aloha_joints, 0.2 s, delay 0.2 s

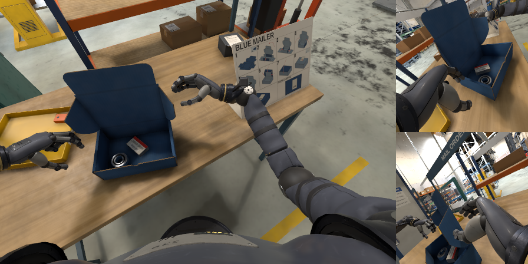R joints 27 13 -20 82 107 -60 -11, 533 18 1017, -38 91 -19, 83 42 36, 45, tips 15 17 124, 21 77 125, 4 77 125, -12 77 121, -27 80 109. L joints -36 56 33 116 100 -56 -33, 381 365 941, 7 -33 -94, -83 50 -24, 58, tips 15 -10 124, 24 -83 126, 6 -83 125, -10 -40 66, -22 -39 59. Torso joints 730. Base. Head -5 57. Camera 119 -6 1428, 54 -5 -84, -9 -100 0
[-0.635, 0.971, 0.583, 2.033, 1.747, -0.983, -0.569, 0.60, 0.015, -0.010, 0.124, 0.024, -0.083, 0.126, 0.006, -0.083, 0.125, -0.010, -0.040, 0.066, -0.022, -0.039, 0.059, 0.470, 0.223, -0.353, 1.425, 1.876, -1.056, -0.187, 0.47, 0.015, 0.017, 0.124, 0.021, 0.077, 0.125, 0.004, 0.077, 0.125, -0.012, 0.077, 0.121, -0.027, 0.080, 0.109, 0.730, 0.000, 0.000, 0.000, -0.087, 0.997]

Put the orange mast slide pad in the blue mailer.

[-0.409, 1.156, 0.364, 1.772, 1.731, -0.868, -0.449, 0.61, 0.015, -0.011, 0.125, 0.024, -0.083, 0.126, 0.006, -0.084, 0.126, -0.010, -0.040, 0.066, -0.022, -0.039, 0.059, 0.470, 0.223, -0.353, 1.425, 1.876, -1.056, -0.189, 0.47, 0.015, 0.017, 0.124, 0.021, 0.077, 0.125, 0.004, 0.077, 0.125, -0.012, 0.077, 0.121, -0.027, 0.080, 0.109, 0.730, 0.000, 0.000, 0.000, -0.086, 0.997]
